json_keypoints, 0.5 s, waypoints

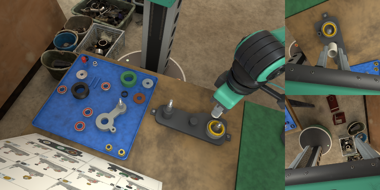R 398 -379 1161, 0 0 -100, 0 -100 0, 110. L 490 408 993, 0 0 -100, 92 -39 0, 23. Camera 822 317 1472, -48 -20 -85, -45 89 4
{"right": {"points": [398.2, -379.5, 1281.3, 397.8, -314.0, 1161.6, 397.8, -444.0, 1161.0]}, "left": {"points": [490.5, 408.8, 1112.6, 509.6, 400.0, 992.6, 470.4, 416.6, 992.7]}}

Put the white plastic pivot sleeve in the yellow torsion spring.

{"right": {"points": [398.7, -379.8, 1281.0, 398.2, -314.3, 1161.3, 398.2, -444.3, 1160.7]}, "left": {"points": [484.1, 439.2, 1090.3, 493.6, 435.4, 970.3, 474.7, 442.6, 970.2]}}
